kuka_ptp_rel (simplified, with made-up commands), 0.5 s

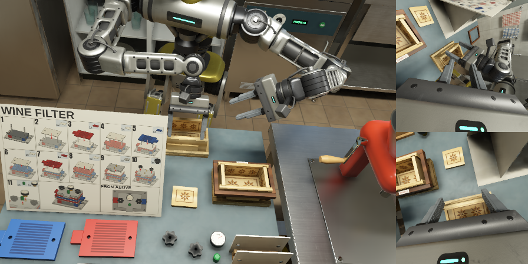R joints 82 -1 -85 100 -126 94 84, 411 109 115, 47 11 -88, 23 -97 1, 88. L joints 53 73 -30 107 -52 82 15, 396 238 258, 9 -78 -61, -38 -60 71, 36. Torso joints 404. Base. Camera 1053 222 883, -65 -8 -76, -25 96 12

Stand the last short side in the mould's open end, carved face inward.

R: PTP_REL {A1 -0.87, A2 -6.66, A3 -1.34, A4 -23.71, A5 -1.67, A6 -11.38, A7 -12.24}
